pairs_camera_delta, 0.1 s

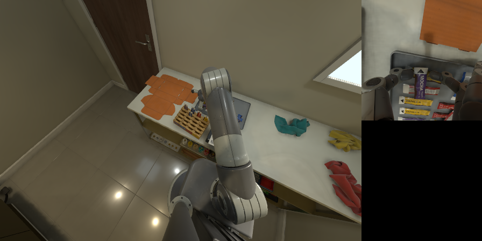R 181 -141 1051, 1 48 88, 33 -83 45, 35, tips 0 -30 158, 30 125 157, 0 28 160, -30 124 158. Base. Camera 1658, 0 -50 -87

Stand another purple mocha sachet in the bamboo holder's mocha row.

position x=+1 y=+1 z=+2 thumb thumb_x=+0 thumb_y=-1 thumb_z=-1 index index_x=+0 index_y=-1 index_z=+0 middle middle_x=+0 middle_y=+0 middle_z=+0 ring ring_x=+0 ring_y=+1 ring_z=-1 | base forward=+0 left=+0 turn_left=+0.0
